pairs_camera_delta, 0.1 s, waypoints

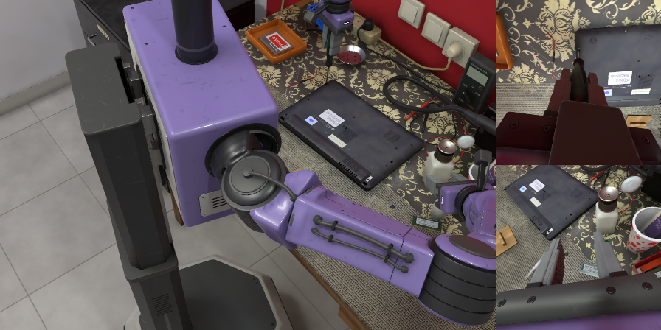R 411 35 1150, -8 -27 96, 99 -9 6, 42. L 223 -318 1462, 1 63 78, 45 69 -57, 23. Base. Camera 1096, -1 -63 -78

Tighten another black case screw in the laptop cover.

R: position x=+0 y=-1 z=+0 rotation rx=-0.1 ry=-0.2 rz=+0.0 | L: position x=+0 y=-2 z=-3 rotation rx=-0.4 ry=-28.0 rz=-34.1 grip=-23 | base forward=+0 left=+0 turn_left=-0.1
